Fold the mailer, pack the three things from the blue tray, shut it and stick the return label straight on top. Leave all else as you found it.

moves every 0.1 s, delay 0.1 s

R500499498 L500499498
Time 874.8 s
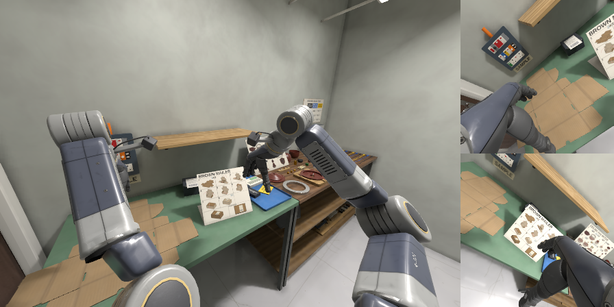C517 R522563365500600500453500588096t515488623i521606624m504606625r487607622l472604602e588563317 L425565344500600500548500412096t515512623i521394624m504394625r487393622l472396602e475565280 E471517

R499497498 L500498498
R499493499e499494501 L500493499e499494500
R499487499e500488500 L499487499e499487500
R500481498e499483501 L499481498e499482500
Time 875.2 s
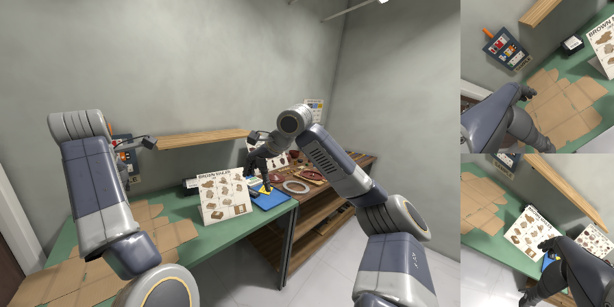C517 R522563365500600500452500588096t515488623i521606624m504606625r487607622l472604602e588563317 L425564344500600500548500412096t515512623i521394624m504394625r487393622l472396602e475566280 E471517

R500476498e498479501 L500477498e498479501
R500476498e499478501 L500476498e498478501
R500477498e499479501 L499477498e499478501
R500477499e499478501 L499477499e499478500
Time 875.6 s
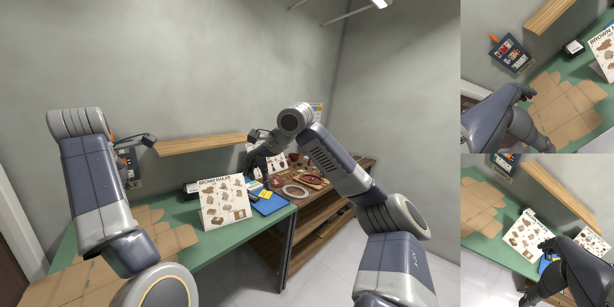C517 R522562365500600500452500588096t515488623i521606624m504606625r487607622l472604602e588563317 L425563344500600500548500412096t515512623i521394624m504394625r487393622l472396602e475565280 E471517

R499477499e499478500 L499478499e499478500
R499480498e499481500 L499480498e499481500
R500483498e500485501 L500483498e499484501
R500480499e500482501 L500481498e499482501
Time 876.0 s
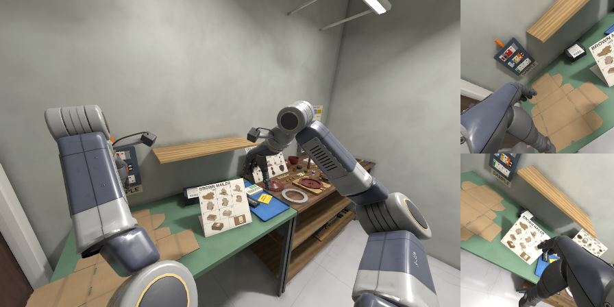C517 R522561365500600500452500588096t515488623i521606624m504606625r487607622l472604602e587562317 L425563344500600500548500412096t515512623i521394624m504394625r487393622l472396602e475564280 E471517

R499478499e500479501 L500479498e500479500
R499477498e500478500 L500477498e499478500
R500479498e500480500 L499479498e499480500
R500479498e499481501 L499480499e499480500
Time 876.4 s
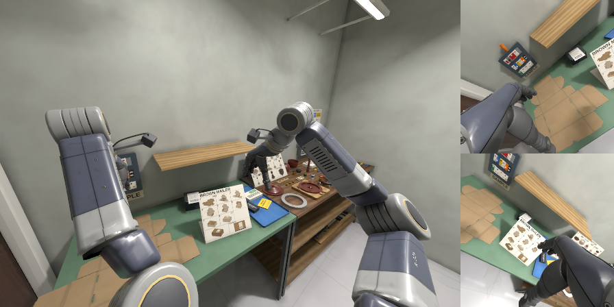C517 R522561365500600500452500588096t515488623i521606624m504606625r487607622l472604602e587562317 L425563344500600500548500412096t515512623i521394624m504394625r487393622l472396602e475565280 E471517

R500480498e499482501 L499480499e499481500
R499481498e500482501 L500481498e499482500
R499482498e500482500 L500482498e500482500
R500485498e501485500 L500485498e501484500
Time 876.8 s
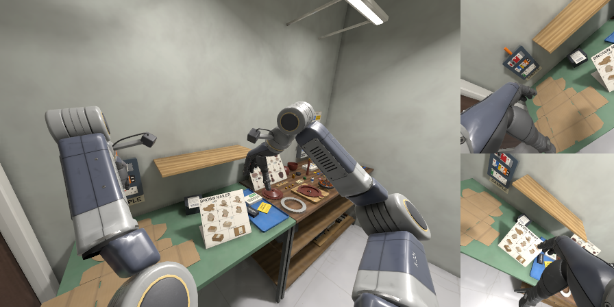C517 R522561365500600500453500588096t515488623i521606624m504606625r487607622l472604602e587563317 L425563344500600500548500412096t515512623i521394624m504394625r487393622l472396602e475565280 E471517

R500490498e501489500 L499490498e501489500
hold
R499499499 L500499499
hold
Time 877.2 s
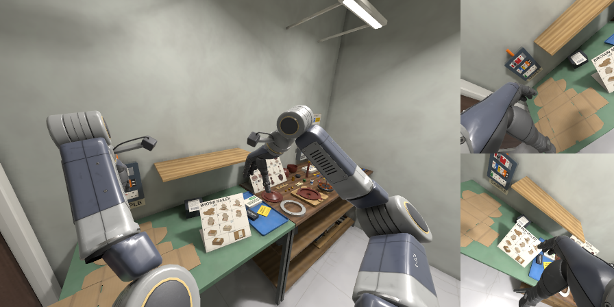C517 R522563365500600500453500588096t515488623i521606624m504606625r487607622l472604602e588563317 L425565344500600500548500412096t515512623i521394624m504394625r487393622l472396602e475565280 E471517

hold
hold
R495511494501493502500t500505501i500495501m500494500r500494500l500496502 L500511488503505500500t500495501i500505501m500506500r500506500l500504502
R491524490502485504500t500512501i500488501m500488500r500488500l500491505 L501524478505511500500t500489501i500512501m500512500r500512500l500509505
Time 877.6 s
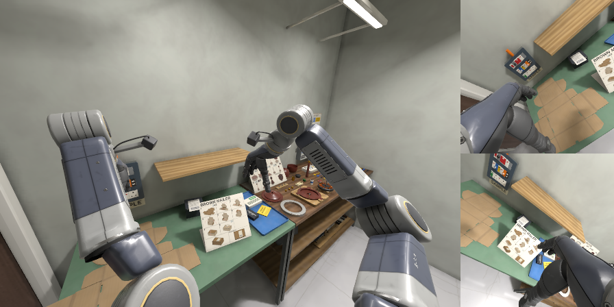C517 R522563365500600500451500587096t515488623i521606624m504606625r487607622l472604602e588563317 L425565343500600500547500412096t515512623i521394624m504394625r487393622l472396602e475565280 E471517

R491529489502482505500i500487501m500488500r500488500l500492504 L502529475505513499500t500489501i500513501m500512500r500512500l500508504
R491528489501483505500t500513500i500488500m500488500r500488500l500494503 L502528476505513499500t500487500i500512500m500512500r500512500l500506503
R489528489501483505500t500512500i500489500m500488500r500488500l501492503e502536495 L501529476505512500500t500488500i500511500m500512500r500512500l501508503
R489529490501483506500t500513500i500489500m500488500r500488500l501492503e501536493 L500529476504512500500t500488500i500511500m500512500r500512500l501508503
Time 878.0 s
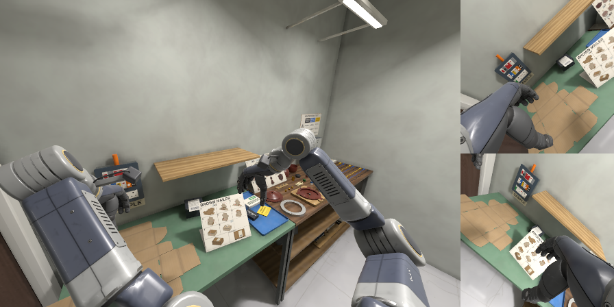C517 R517577361492600501431494572073t515503624i521590626m504591625r488591622l472595607e590578316 L426578334501600509529508405073t515497624i521410626m504409625r488408622l472405607e482575277 E471517

R490529490501483506500t500513500i500489500m500488500r500488500l501490502 L501528476504513499500t500487500i500511500m500512500r500512500l500510502
R490529490501482505500t500512500i500489500m500488500r500488500l500487500 L502528476505513499500t500489500i500511500m500512500r500512500l500513500
R489528490502482505500t500510500i500488500m500488500r500488500 L501529476505512500500t500490500i500512500m500512500r500512500e503514495
R489529490502483505500t500508500i500494500m500495500r500495500l499491499 L501529476504513500500t500491500i500505500m500505500r500505500l500509499e503513496
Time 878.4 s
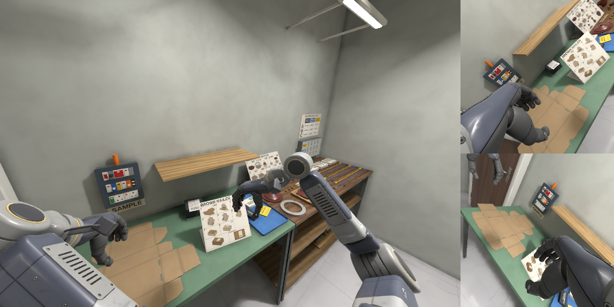C517 R513590357484599500415486551043t515518624i521576626m504576625r488576622l473580610e589594313 L427591324504599516510515402044t515483624i521424626m504424625r488424622l473420610e485584275 E471517

R490529490501483505500t500502500i500495500m500495500r500496500 L501528476505513499500t500498500i500505500m500505500r500504500l500505500
R490529490501483505500t500502500l500495500 L501528476505513499500t500497500r500502500l500505500
R490529490502483505500i500497500m500498500 L500529477505512499500m500501500
R490529490502483505500t501508498i500495499m500497499e490522492 L500529477504512499500t500492498i500505499m500502499
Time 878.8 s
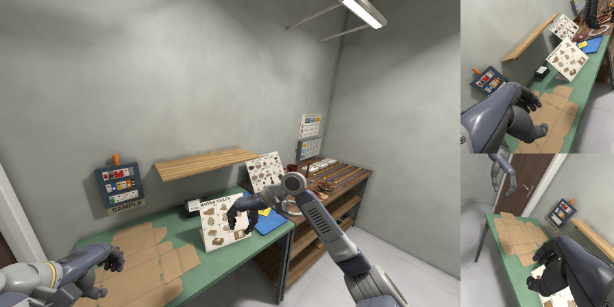C517 R508601354477597497407479530033t515522624i521570626m504570625r488571622l472574609e585608309 L427602316508597521494522403033t515478624i521430626m504430625r488429622l472426609e485590273 E471517

R489528490501483505500t500501500i500501500m500499500e491518493 L501529476504513499500t500498500i500500499m500501500
R489528490501483505500i500502500m500501500 L501529476505513500500i500499500m500501500e494497504
R490529490501482505500m500501500 L500529476505512500500e496467511
R490529491502482505500m500501500 L500528476505512499500m500499500e488446518
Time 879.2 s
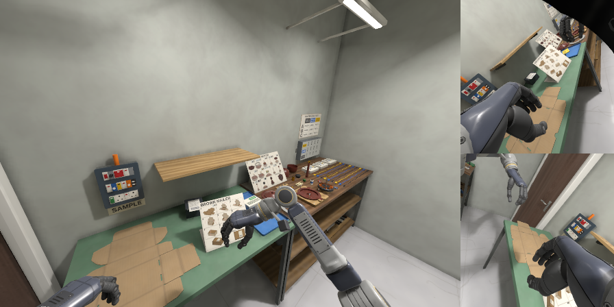C517 R503616350470595492405470501029t515525624i521569625m504569625r488570622l472572609e581617306 L428617305513595527474530408029t515475624i521431625m504431625r488430622l472428609e483594274 E471517

R490529491502483505500 L501528477504513499500e475444519
R489529490501483505500 L501529477504514500500e463453517
R489529490501483505500 L501529477505514500500e456465515
R489529491502483505500 L501529477505513500500e453476512
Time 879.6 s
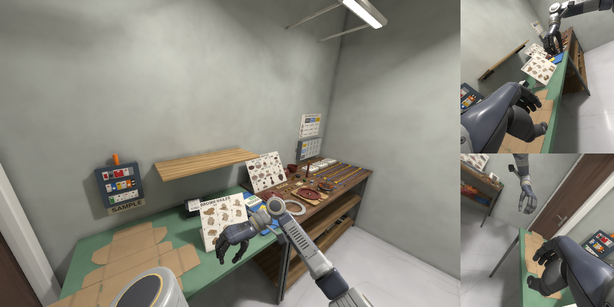C517 R499627346466593486409464479030t515524624i521570625m504569625r488570622l472572609e576623305 L428628297519593530460536416030t515475624i521431625m504430625r488430622l472428609e473572282 E471517

R489529491502483505500 L501528476505513500500e452487509
R490527491502484504500 L501527478504513500500e455497505
R494515494501490502500 L500516486503508500500e474500503
R498505497 Le492500501
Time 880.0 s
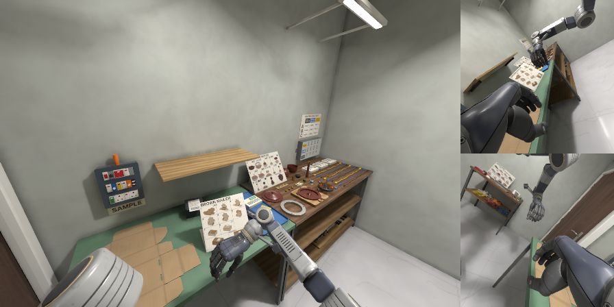C517 R494641342464591479422458454030t515524624i521570625m504569625r488570622l472572609e570625306 L430641287527590533444543429030t515475624i521431625m504430625r488430622l472428609e452566286 E471517

hold
hold
hold
hold
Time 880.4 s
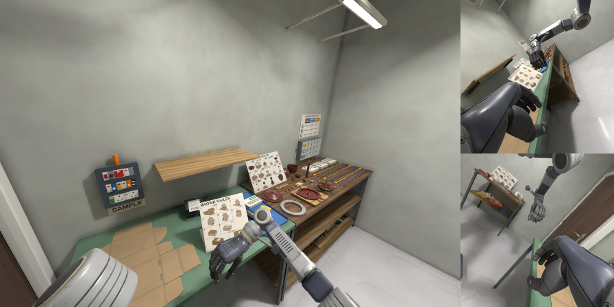C517 R494641342464591478422458453030t515524624i521570625m504569625r488570622l472572609e569625306 L430642286527590533443543430030t515475624i521431625m504430625r488430622l472428609e450567286 E471517

L499500498
R499498499 L499500497
hold
hold
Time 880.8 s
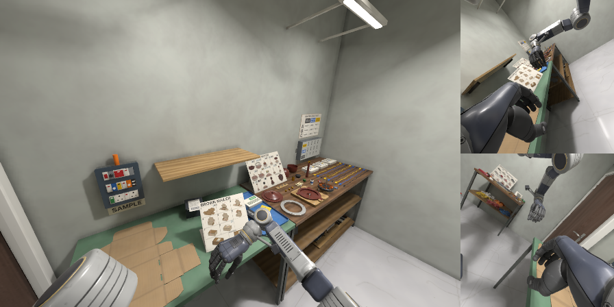C517 R494641342464591478422458454030t515524624i521570625m504569625r488570622l472572609e570625306 L429642286527590533443543430030t515475624i521431625m504430625r488430622l472428609e450567286 E471517

R500499498
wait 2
L501500499500501500500
L504500500499503499500
L507500500498505499500
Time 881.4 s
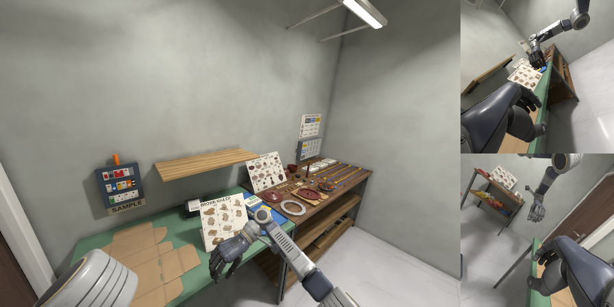C517 R494641342464591478422458454030t515524624i521570625m504569625r488570622l472572609e570625306 L430642286527590533443543430030t515475624i521431625m504430625r488430622l472428609e450567286 E471517

L510500500498506499500e506497499
L513501499498508498500e505497499
L515502499497510497500
L517502498496511497500
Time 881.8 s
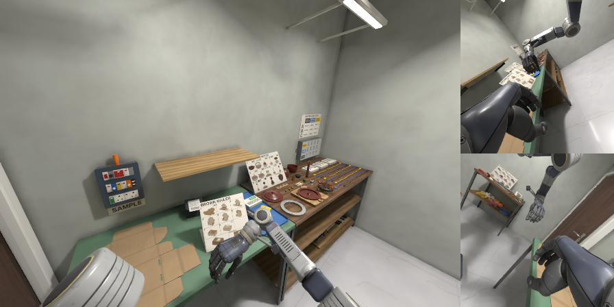C517 R494641342464591478422458454030t515524624i521570625m504569625r488570622l472572609e570625306 L435642286533591526436542435030t515475624i521431625m504430625r488430622l472428609e453566286 E471517

L519501497495513497500
L521501496494515497500e515499498
L522502495493517498500e516499497
L522502493492519499500e520502496
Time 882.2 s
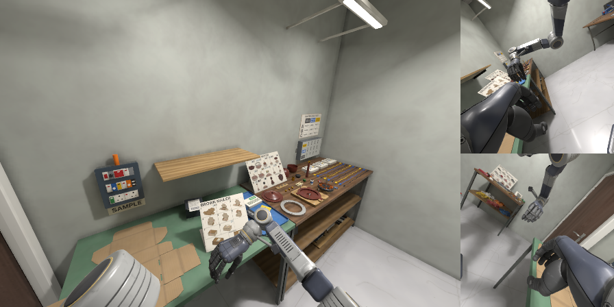C517 R494641342464591478422458453030t515524624i521570625m504569625r488570622l472572609e570625306 L444643285541591511425540447030t515475624i521431625m504430625r488430622l472428609e459567285 E471517

L521503491490521500500e523503495
L517503489488521502500
L510504487487521506500
L500505487486520511500
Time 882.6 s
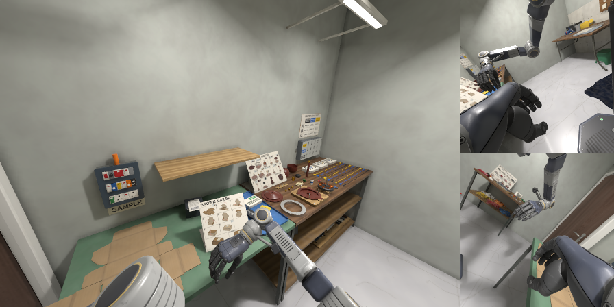C517 R494641342464591478422458454030t515524624i521570625m504569625r488570622l472572609e570625306 L452644280538591483411531466030t515475624i521431625m504430625r488430622l472428609e469567282 E471517

L488506490486516515500e523519492
L479504494488510517500e517523493
L473502496490505518500e512524494
L470501498493502520500e509524494
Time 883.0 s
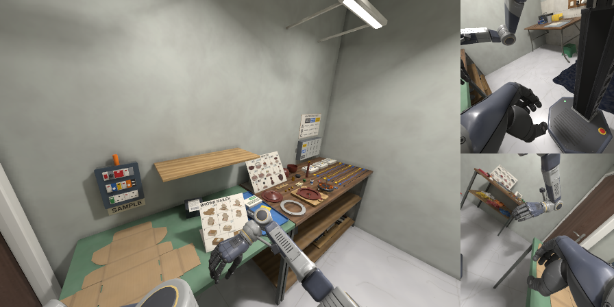C517 R494641342464591478422458454030t515524624i521570625m504569625r488570622l472572609e569625306 L445647276510591460402504482030t515475624i521431625m504430625r488430622l472428609e479575279 E471517

L468499501494501521500e507525494
L468496503495500521500e505525494
L469493504497500522500e503527493
L470490505498500523500e504528491
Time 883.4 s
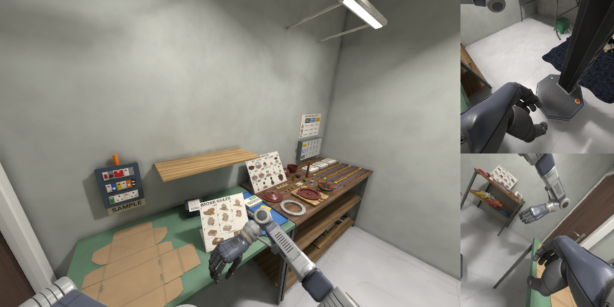C517 R494641342464591478422458454030t515524624i521570625m504569625r488570622l472572609e570625306 L430646276482586452406471484030t515475624i521431625m504430625r488430622l472428609e482586276 E471517

L472488507498500524500e503528490
L474486510499501524500e501529489
L477484512499502524500e501529488
L481482513500503525500e500529487
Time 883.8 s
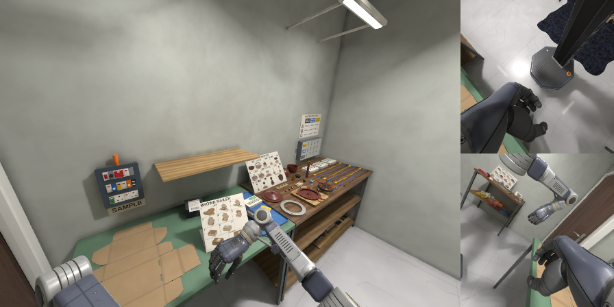C517 R494641342464591478422458454030t515524624i521570625m504569625r488570622l472572609e569625306 L417640281452573451422439486030t515475624i521431625m504430625r488430622l472428609e484598272 E471517

L486480515501504525500e499530485
L492479517502504525500e497530484
L497480519503506525500e496529482
L503481520504507525500e495529481
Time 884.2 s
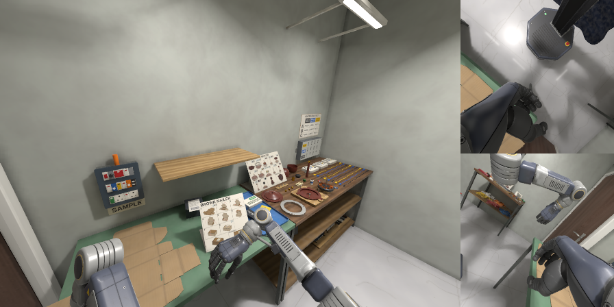C517 R494641342464591478422458454030t515524624i521570625m504569625r488570622l472572609e570625306 L411630289426550455449415488030t515475624i521431625m504430625r488430622l472428609e483611265 E471517

L509481521505508525500e493528480
L514483521506510524500e490527480
L518485521507511521500e488525482
L521488520507512519500e486523484
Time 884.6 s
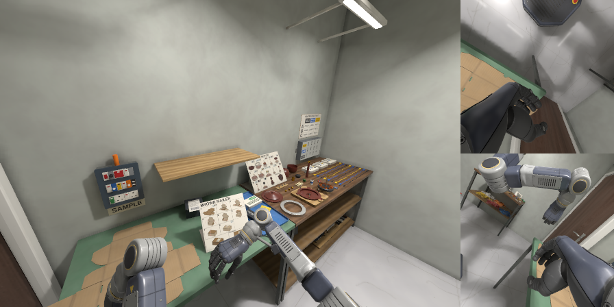C517 R494641342464591478422458454030t515524624i521570625m504569625r488570622l472572609e569625306 L415621299407523470481403484030t515475624i521431625m504430625r488430622l472428609e480623257 E471517

L520490519507513516500e483520487
L517493519507514512500e479516491
L513495518507514509500e476513495
L509496516505514506500e474511498
